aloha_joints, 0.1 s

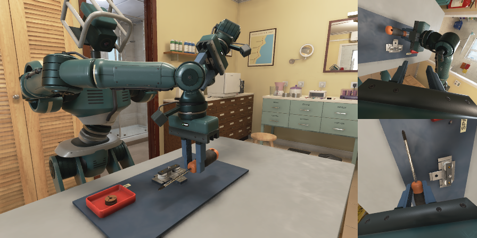R joints 98 7 -102 44 -72 86 -54, 608 -62 75, -1 9 -100, -100 -1 1, 26. L joints 97 27 -68 70 -61 81 -130, 543 30 274, 1 -73 -69, 1 -69 73, 48. Torso joints 331. Base. Camera 905 -434 279, -67 72 -19, 73 68 0
[1.689, 0.473, -1.183, 1.228, -1.070, 1.408, -2.277, 0.44, 1.711, 0.114, -1.775, 0.772, -1.260, 1.497, -0.944, 0.24, 0.331, 0.000, 0.000, 0.000]

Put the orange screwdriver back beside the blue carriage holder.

[1.689, 0.471, -1.183, 1.227, -1.071, 1.407, -2.276, 0.44, 1.672, 0.028, -1.821, 0.665, -1.307, 1.499, -0.965, 0.00, 0.332, 0.000, 0.000, 0.000]
